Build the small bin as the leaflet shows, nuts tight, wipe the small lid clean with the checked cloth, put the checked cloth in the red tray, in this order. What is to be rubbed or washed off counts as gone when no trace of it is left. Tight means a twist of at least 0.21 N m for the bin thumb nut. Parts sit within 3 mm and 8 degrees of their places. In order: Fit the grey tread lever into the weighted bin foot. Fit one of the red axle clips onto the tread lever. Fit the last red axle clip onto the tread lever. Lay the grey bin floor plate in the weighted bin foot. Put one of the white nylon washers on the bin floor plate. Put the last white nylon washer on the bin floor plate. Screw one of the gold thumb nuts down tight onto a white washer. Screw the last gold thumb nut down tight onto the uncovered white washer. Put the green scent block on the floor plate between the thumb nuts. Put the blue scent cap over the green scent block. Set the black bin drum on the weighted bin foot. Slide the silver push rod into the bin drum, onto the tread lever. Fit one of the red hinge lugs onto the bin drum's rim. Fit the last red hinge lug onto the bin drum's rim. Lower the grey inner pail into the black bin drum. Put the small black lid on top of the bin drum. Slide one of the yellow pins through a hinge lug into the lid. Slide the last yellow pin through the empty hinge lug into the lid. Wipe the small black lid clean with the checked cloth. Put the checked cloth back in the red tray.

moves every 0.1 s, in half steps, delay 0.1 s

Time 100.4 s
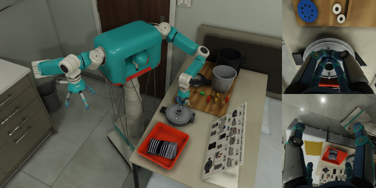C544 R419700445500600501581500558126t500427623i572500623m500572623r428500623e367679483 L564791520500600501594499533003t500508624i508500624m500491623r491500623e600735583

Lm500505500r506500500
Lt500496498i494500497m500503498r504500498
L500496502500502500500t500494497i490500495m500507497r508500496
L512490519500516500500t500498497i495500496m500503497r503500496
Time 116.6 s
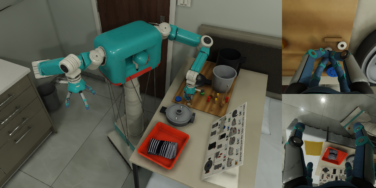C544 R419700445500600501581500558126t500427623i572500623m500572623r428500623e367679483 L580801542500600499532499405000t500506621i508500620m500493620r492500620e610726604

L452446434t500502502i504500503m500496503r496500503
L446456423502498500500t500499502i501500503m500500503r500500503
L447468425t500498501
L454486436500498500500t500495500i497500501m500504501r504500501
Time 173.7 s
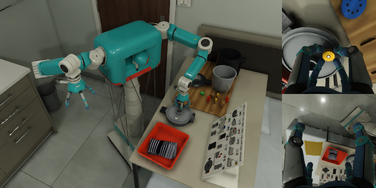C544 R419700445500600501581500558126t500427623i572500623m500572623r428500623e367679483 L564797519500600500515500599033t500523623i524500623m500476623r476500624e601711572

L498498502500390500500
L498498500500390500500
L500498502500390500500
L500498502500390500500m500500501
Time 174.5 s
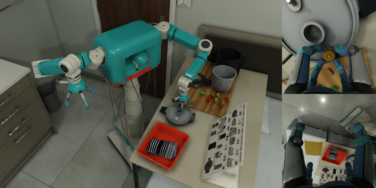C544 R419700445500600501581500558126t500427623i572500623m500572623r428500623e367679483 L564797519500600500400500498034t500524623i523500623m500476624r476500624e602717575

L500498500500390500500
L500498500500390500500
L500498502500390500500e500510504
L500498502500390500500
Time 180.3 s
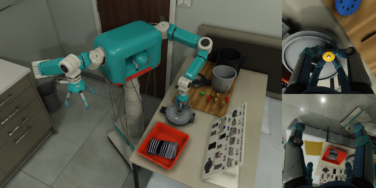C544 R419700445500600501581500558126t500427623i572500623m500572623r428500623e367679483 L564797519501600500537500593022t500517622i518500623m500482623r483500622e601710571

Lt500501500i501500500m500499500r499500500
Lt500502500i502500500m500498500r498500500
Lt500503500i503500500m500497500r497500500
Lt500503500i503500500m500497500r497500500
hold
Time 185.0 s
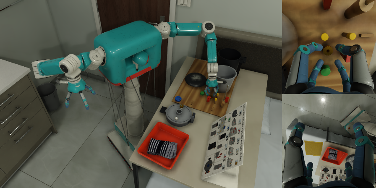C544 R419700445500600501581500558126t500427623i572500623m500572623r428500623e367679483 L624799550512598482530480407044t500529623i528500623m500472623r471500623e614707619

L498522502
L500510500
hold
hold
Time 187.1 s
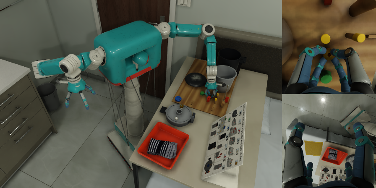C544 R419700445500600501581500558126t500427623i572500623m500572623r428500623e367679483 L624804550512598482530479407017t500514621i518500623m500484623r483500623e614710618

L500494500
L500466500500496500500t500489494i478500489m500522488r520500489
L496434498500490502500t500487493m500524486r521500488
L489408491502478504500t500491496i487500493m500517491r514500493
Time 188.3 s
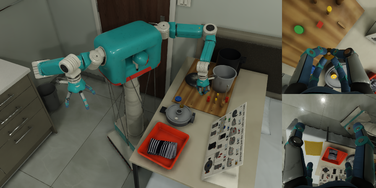C544 R419700445500600501581500558126t500427623i572500623m500572623r428500623e367679483 L598778530514599495582485445016t500514622i515500623m500484623r484500622e613702601

L415508434502460500500t500491495i486500492m499517491r512500494
L415512436500460500500m499517491
L413514436500460500500m499517491
L413516436500460498500m499518491
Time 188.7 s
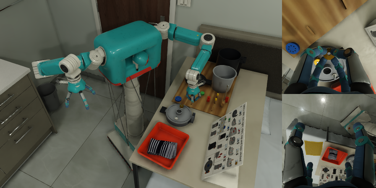C544 R419700445500600501581500558126t500427623i572500623m500572623r428500623e367679483 L580781516516599500595485472016t500514622i515500623m500484623r484500622e606708580

L413518434500460498500m499518491
L415518436500456496500m499518491r512500495
L418520438502452496500m499518491
L426522445501448494500m498518491
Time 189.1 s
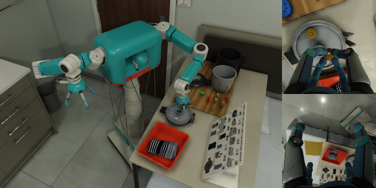C544 R419700445500600501581500558126t500427623i572500623m500572623r428500623e367679483 L562785502517598506598483504016t500514622i515500623m500484623r484500622e591714560

L442520457499450494500m498518490
L468512477500468496500m498518490
Lm498518490
L500496502498498500500m498518490
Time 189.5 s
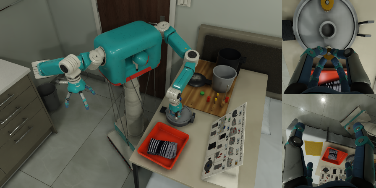C544 R419700445500600501581500558126t500427623i572500623m500572623r428500623e367679483 L552789494517598512593480532016t500514622i515500623m500484623r484500622e576719549

L500496502m498518490
Lm498518490
L500498500m498518490
L500500496506500497500m498518490
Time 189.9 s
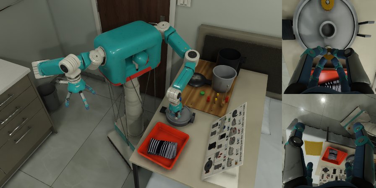C544 R419700445500600501581500558126t500427623i572500623m500572623r428500623e367679483 L552789494517598511593480532016t500514622i515500623m500484623r484500622e576719549

L499502494510500497500t500490494m498518490
L498502496m498518490
Lm497518490
Lm497518490
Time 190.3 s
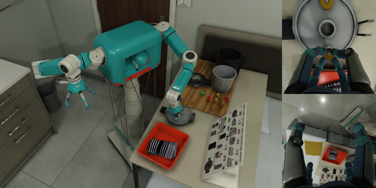C544 R419700445500600501581500558126t500427623i572500623m500572623r428500623e367679483 L552790493518597516592477531016t500514622i515500623m500484623r484500622e572720547

Li486501492m497518490
L498496500502500500500i486501492m497518490
L498496502i486501492m497518490
Lm497518491r512501495
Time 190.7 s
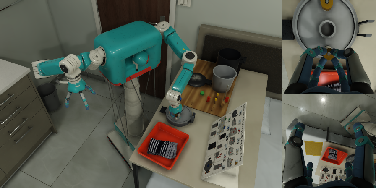C544 R419700445500600501581500558126t500427623i572500623m500572623r428500623e367679483 L552790493518597516592477531016t500514622i515500623m500484623r484500622e572720547

L500502504m497518491r512501495
L500510502t499490494m497518490
L500514500t499490494m497518490
L498514500t499490494m497518490r512501494
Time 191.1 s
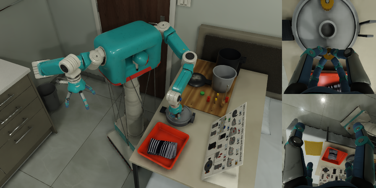C544 R419700445500600501581500558126t500427623i572500623m500572623r428500623e367679483 L552791493519597517592477531016t500514622i515500623m500484623r484500623e572720547

L498516500t499488493i484501491m497520489r514501493
Lt500489494i480500489m500521488r519500489
Lt500487493i478500487m500523486r521500488
hold
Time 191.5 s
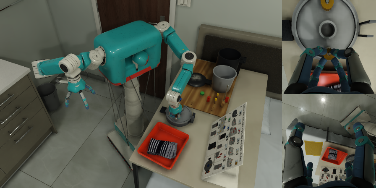C544 R419700445500600501581500558126t500427623i572500623m500572623r428500623e367679483 L552791493519597517592477531016t500514622i516500622m500484623r484500622e571721547

hold
L498502500
L498488500
L498484500
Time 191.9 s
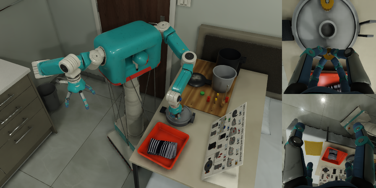C544 R419700445500600501581500558126t500427623i572500623m500572623r428500623e367679483 L552791493519597517592477531016t500514622i516500623m500484623r484500622e571721547

Lt500491496i484500492m500517491r514500493
Lt500492496
hold
hold
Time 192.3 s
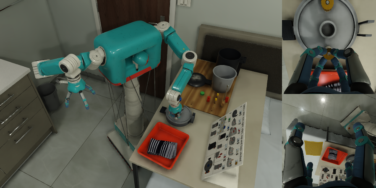C544 R419700445500600501581500558126t500427623i572500623m500572623r428500623e367679483 L552790493518597516592477531016t500514622i515500623m500484623r484500622e572720547

L502496502498500498500
L502496502496500498500
L500502500496500498500
L498510500
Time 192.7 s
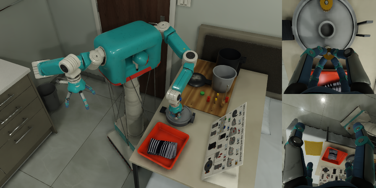C544 R419700445500600501581500558126t500427623i572500623m500572623r428500623e367679483 L552790493519597515592477532016t500514622i515500623m500484623r484500622e573719547

L498516502
L498516502
L498516502t500490494i482500489m500519490r516500491
Lt500489493i480500488m500521488r518500490
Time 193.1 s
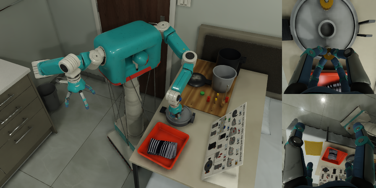C544 R419700445500600501581500558126t500427623i572500623m500572623r428500623e367679483 L552791493520597514592476532016t500514622i515500623m500484623r484500622e572720547

Lt500487493i478500487m500523487r520500489
hold
L500514502
L500500502
L500488502
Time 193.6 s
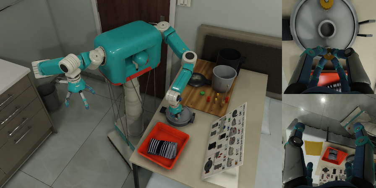C544 R419700445500600501581500558126t500427623i572500623m500572623r428500623e367679483 L552791493520597514592476532016t500514622i515500623m500484623r484500622e572720547

L500484500
Lt500491495i484500491m500517491r514500493
Lt500492495
hold
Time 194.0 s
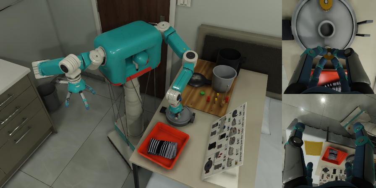C544 R419700445500600501581500558126t500427623i572500623m500572623r428500623e368679483 L552790493520597514592477532016t500514622i515500623m500484623r484500622e573719547

hold
L498496502497500506500
L498496502491500513500
L500496502
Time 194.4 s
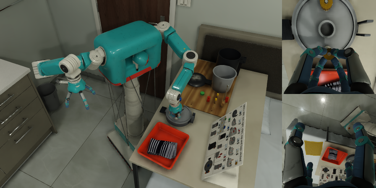C544 R419700445500600501581500558126t500427623i572500623m500572623r428500623e367679483 L552790493518598513592479532016t500514622i515500623m500484623r484500622e574719548

hold
hold
hold
hold
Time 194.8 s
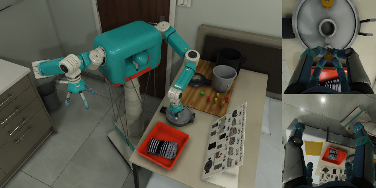C544 R419700445500600501581500558126t500427623i572500623m500572623r428500623e368679483 L552789493514598511593483532016t500514622i515500623m500484623r484500622e576720550

L500498502498500502500
L500498504
L500504504
L500510502
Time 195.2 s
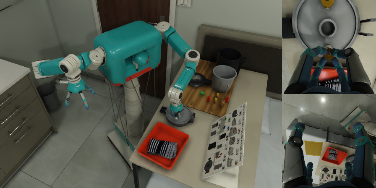C544 R419700445500600501581500558126t500427623i572500623m500572623r428500623e368679483 L552790493513599510593484532016t500514622i515500623m500484623r484500622e577720550

L498514500
L498516500
Lt500491496i483500491m500518491
L498514500t500489494i481500489m500520489r517500491
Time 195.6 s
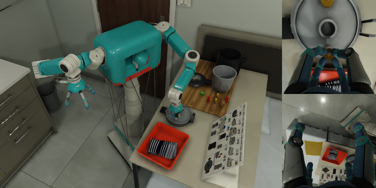C544 R419700445500600501581500558126t500427623i572500623m500572623r428500623e367679483 L552791493513599510593484533016t500514622i516500623m500484623r484500622e576721550

Lt500488494i479500488m500522488r519500490
Lt500487493i478500487m500523487r520500489
L498512502
L498498502
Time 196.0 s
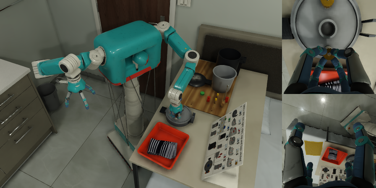C544 R419700445500600501581500558126t500427623i572500623m500572623r428500623e367679483 L552791493513599510593484532016t500514622i516500623m500484623r484500622e576721550

L500486502
L500484500
Lt500491496i484500492m500517492r514500494
L498494502
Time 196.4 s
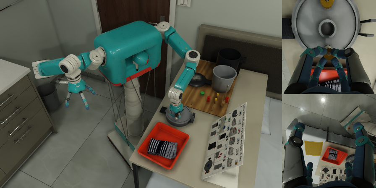C544 R419700445500600501581500558126t500427623i572500623m500572623r428500623e368679483 L552790493513599510593484532016t500514622i515500623m500485623r484500622e577720550

Lm500517491
L498496504r514500493
L492496523
L488496541
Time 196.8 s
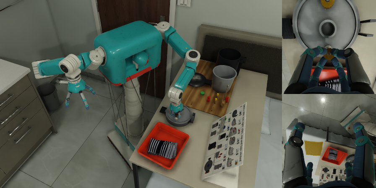C544 R419700445500600501581500558126t500427623i572500623m500572623r428500623e367679483 L552789493513599510593485532016t500514622i515500623m500484623r484500622e577720550

L487496550
L485496552
L485496552
L484500548e522496518
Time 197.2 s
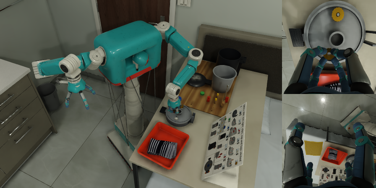C544 R419700445500600501581500558126t500427623i572500623m500572623r428500623e367679483 L549789503513599510593484532016t500514622i515500623m500484623r484500622e583720554

L489512533
L494522519
L495524509
L496520504
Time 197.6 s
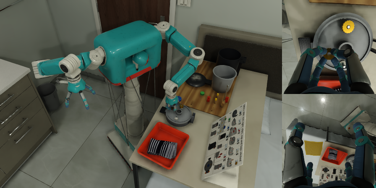C544 R419700445500600501581500558126t500427623i572500623m500572623r428500623e367679483 L547792510513599510593484533016t500514622i515500623m500484623r484500622e586721557

L500516502
L500512500
hold
hold
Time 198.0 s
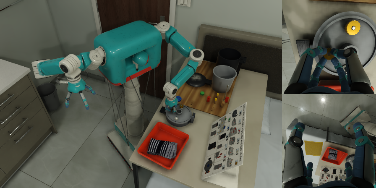C544 R419700445500600501581500558126t500427623i572500623m500572623r428500623e367679483 L547796511513599510593484532016t500514622i515500623m500484623r484500622e585723557

Lt500491495
hold
Lt500493496i488500494m500513494r511500495
Lt500498499i496500498m500505498r504500499
Lt500501500i501500500m500499500r499500500
Lt500502500i502500500m500498500r498500500
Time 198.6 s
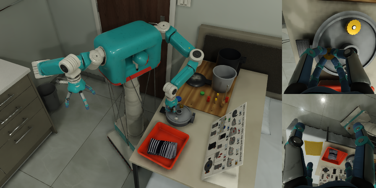C544 R419700445500600501581500558126t500427623i572500623m500572623r428500623e367679483 L547796511513599510593484532017t500514622i516500623m500483624r484500623e585723557

Lt500504500i504500500m500497499r497500499
Lt500505500i505500500m500496499r496500499
Lt500509500i510500500m500492499r491500500
Lt500508501m500493500r493500501
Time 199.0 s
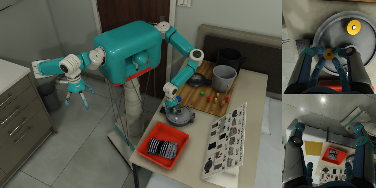C544 R419700445500600501581500558126t500427623i572500623m500572623r428500623e367679483 L547796511513599510593484532025t500518622i519500623m500480623r480500622e585723557

Lt500506501i506500500
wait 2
Lt500501500
L500496502
L500484502496500504500
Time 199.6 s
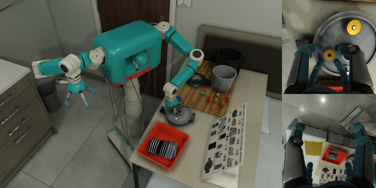C544 R419700445500600501581500558126t500427623i572500623m500572623r428500623e367679483 L547796511513599510593484532038t500526623i526500623m500474623r474500623e585723557

L500468500495500509500
L502462500489498515500
L504466502484498522500
L502478504487498515500
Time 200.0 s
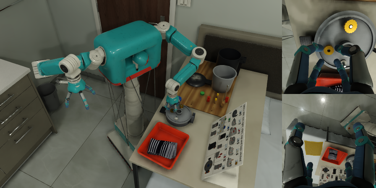C544 R419700445500600501581500558126t500427623i572500623m500572623r428500623e367679483 L547790510505600504594494534039t500526623i526500623m500474623r474500623e589721560

hold
hold
hold
L500518500
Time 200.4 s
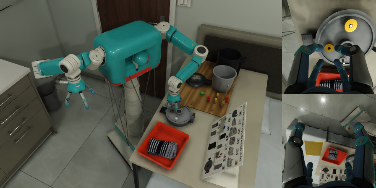C544 R419700445500600501581500558126t500427623i572500623m500572623r428500623e367679483 L547789510500600500594500534039t500526623i526500623m500474623r474500623e593721564

L500538500
L498542500
L498532500
L498516502
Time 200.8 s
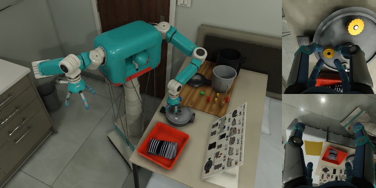C544 R419700445500600501581500558126t500427623i572500623m500572623r428500623e367679483 L547796510500600500594500534039t500526623i526500623m500474623r474500623e591725564

L500504502500500500500
hold
Lt500496500i496500500m500504500r503500500
Lt500495500i495500500r504500500
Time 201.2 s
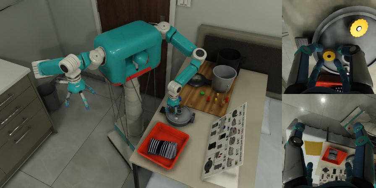C544 R419700445500600501581500558126t500427623i572500623m500572623r428500623e367679483 L547798510500600500594500534039t500526623i526500623m500474623r474500623e591726564

Lt500495500m500505500r504500500
Lt500495500i495500500m500505500r504500500
Lt500495500i495500500m500505500r504500500
Lt500495500i495500500m500505500r504500500
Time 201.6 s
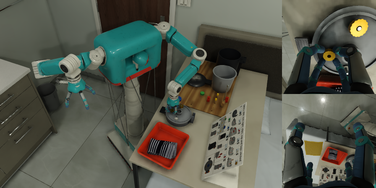C544 R419700445500600501581500558126t500427623i572500623m500572623r428500623e367679483 L547798510500600500594500534027t500520623i521500623m500479623r479500623e591726564

Lt500499500i495500500m500505500r504500500
Li499500500m500500499r505500500
Lt500493497i492500496m500509496r508500497
Lt500487494i483500491m500517491r516500492
Lt500485492i480500489m500521489r519500489
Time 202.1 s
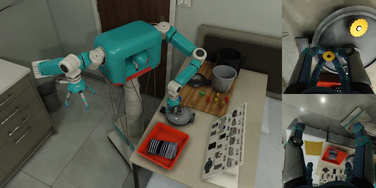C544 R419700445500600501581500558126t500427623i572500623m500572623r428500623e367679483 L547798510500600500594500534022t500517623i518500623m500482623r482500623e591726564

hold
Lt500486493m500519490
hold
hold
L502468496
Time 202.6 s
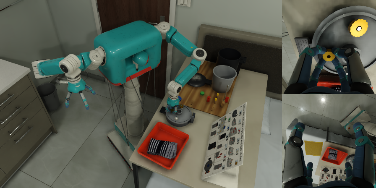C544 R419700445500600501581500558126t500427623i572500623m500572623r428500623e367679483 L547798510500600500594500534021t500517623i518500623m500482623r483500623e591726564

L505442487
L514444456
L521464428
L521492426
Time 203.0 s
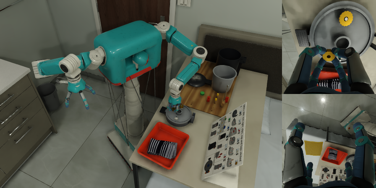C544 R419700445500600501581500558126t500427623i572500623m500572623r428500623e367679483 L549789504500600500594500534021t500517623i518500623m500482623r483500623e591721562

L517512444
L509512471t500485492i479500488m500521488r519500489
Li478500488m500522488r520500488
hold
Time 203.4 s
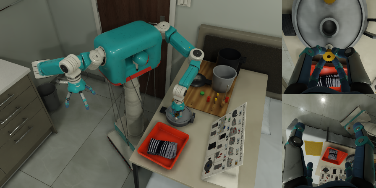C544 R419700445500600501581500558126t500427623i572500623m500572623r428500623e367679483 L552790493500600500594500535021t500517623i518500623m500482623r483500623e584722556

hold
L500504502
L500510502500500498500
L500512502
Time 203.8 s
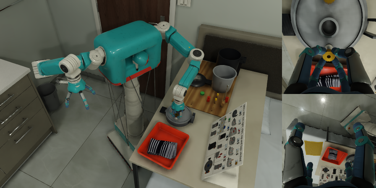C544 R419700445500600501581500558126t500427623i572500623m500572623r428500623e367679483 L552791493500600500594500534021t500517623i517500623m500482623r483500622e584722556

L500512502
L498516502
L498516500
L500508500
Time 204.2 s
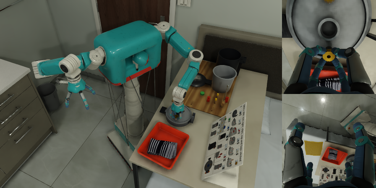C544 R419700445500600501581500558126t500427623i572500623m500572623r428500623e367679483 L552795494501600500594499534021t500517623i517500623m500482623r483500622e583724556

L500500500
hold
hold
L500498500500546500500
L500498500500592500500
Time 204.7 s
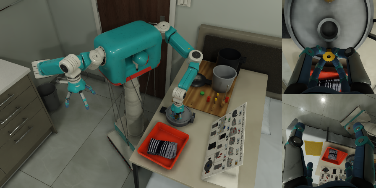C544 R419700445500600501581500558126t500427623i572500623m500572623r428500623e367679483 L552796494501600500594499534021t500517623i518500623m500482623r483500622e583724556

L500500500500610500500
L500498500498612500500
L500498500498612500500
L500498500500612500500
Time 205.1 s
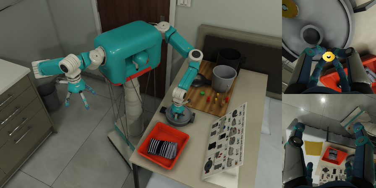C544 R419700445500600501581500558126t500427623i572500623m500572623r428500623e367679483 L552796493500600500592500461021t500517623i518500623m500482623r483500622e583722555

L500498500500610500500
L500498500500612500500
L500498502500612500500m501522488
L500498502500612500500m501522488
